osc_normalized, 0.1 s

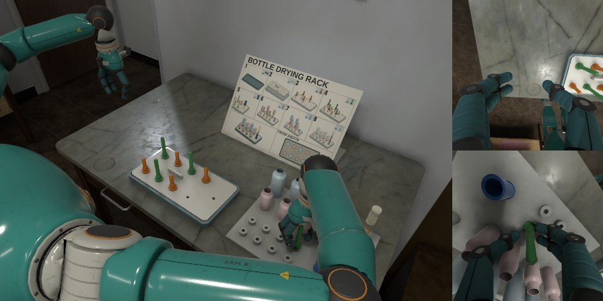R 479 -396 819, 0 0 -100, -71 70 0, 24, tips 0 -21 145, 12 20 147, -12 21 146. L 521 314 963, 0 1 -100, 0 -100 -1, 49, tips 0 33 145, 12 -33 146, -12 -33 147. Base. Camera -6 -512 1508, 61 44 -66, 60 -80 1

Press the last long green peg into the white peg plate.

[-0.001, -0.001, -0.031, 0.000, 0.000, 0.000, 0.74, 0.000, 0.010, 0.000, 0.000, -0.009, 0.000, 0.000, -0.007, 0.000, 0.000, 0.000, 0.000, 0.000, 0.000, 0.000, 0.22, 0.000, 0.000, 0.000, 0.000, 0.000, 0.000, 0.000, 0.000, 0.000, 0.000, 0.000, 0.000]
